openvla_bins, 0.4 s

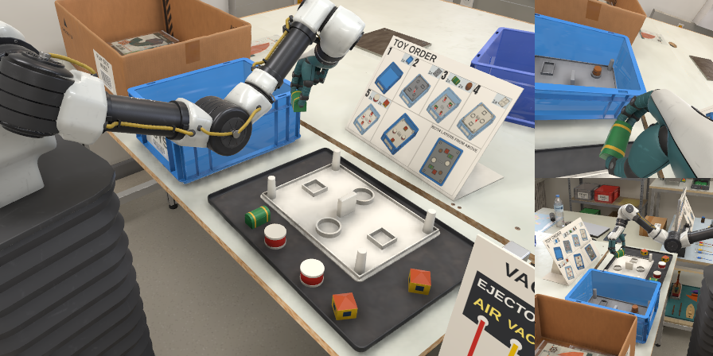R 76 -197 1159, -25 81 53, -12 -57 82, 47, tips 15 13 124, 23 75 125, 7 75 125, -10 43 56, -22 41 51. Base. Camera 746, -1 -81 -58

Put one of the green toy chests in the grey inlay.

128 128 128 128 128 128 86 128 128 128 128 128 128 128 128 128 128 128 128 128 128 128 108 205 143
